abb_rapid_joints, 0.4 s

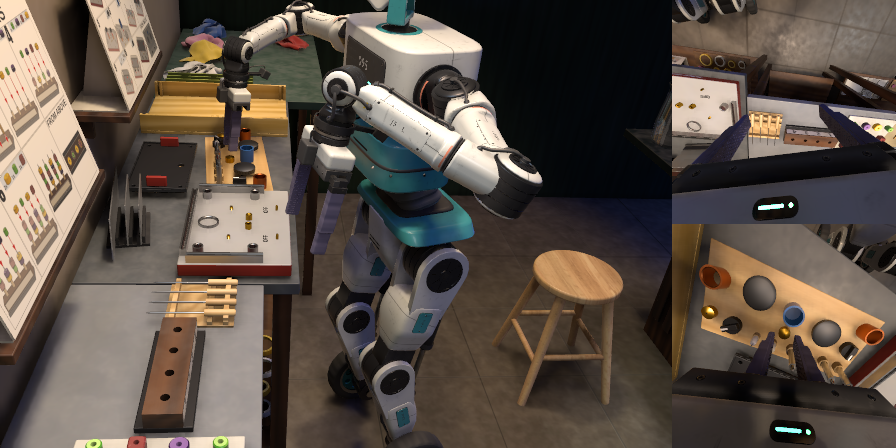R joints 58 83 -67 126 78 -81 39, 361 -357 62, 10 1 -100, -6 100 0, 35. L joints 71 77 -49 123 90 -102 44, 396 351 212, 21 0 -98, 0 100 0, 128. Torso joints 396. Base. Camera 746 1279 806, -35 -79 -51, -93 37 7
T_ROB_R: MoveAbsJ [58.1,82.6,-66.8,125.7,78.4,-81.1,39.3], vmax, fine, tool0;
T_ROB_R: g_MoveTo 35.1;
T_ROB_L: MoveAbsJ [71.1,77.0,-49.3,123.3,89.8,-102.1,43.8], vmax, fine, tool0;
T_ROB_L: g_MoveTo 128.0;
Set_torso [396.0];
Set_base [0.0,0.0,0.0];

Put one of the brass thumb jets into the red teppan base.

T_ROB_R: MoveAbsJ [54.7,80.4,-69.0,123.2,74.7,-77.6,39.8], vmax, fine, tool0;
